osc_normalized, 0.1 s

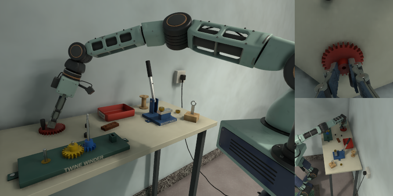R 403 655 36, -6 40 -92, -99 -15 0, 22. Camera -257 454 316, 93 -23 -27, -23 -97 5

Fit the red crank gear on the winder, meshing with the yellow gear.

[-0.028, -0.006, 0.075, 0.000, 0.000, -0.021, 0.83]
